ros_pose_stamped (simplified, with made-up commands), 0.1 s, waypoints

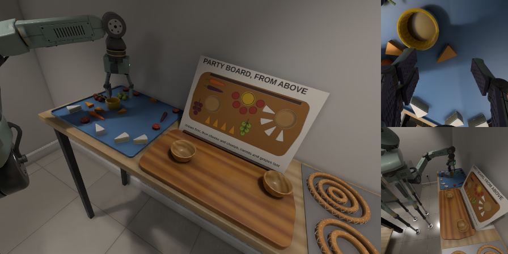R 690 -26 91, -1 0 -100, 32 -95 0, 68. Base. Camera 83 -346 435, 81 1 -58, 13 -98 16
pose: {position: {x: 0.6901, y: -0.0260, z: 0.0913}, orientation: {x: 0.987, y: 0.163, z: -0.003, w: 0.001}}
gripper: {position: 0.0678}
base: {forward: 0.0000, left: 0.0000, turn_left: 0.000}

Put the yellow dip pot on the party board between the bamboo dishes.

pose: {position: {x: 0.7095, y: 0.0172, z: 0.0835}, orientation: {x: 0.986, y: 0.167, z: -0.002, w: 0.002}}
base: {forward: -0.0007, left: 0.0006, turn_left: 0.000}
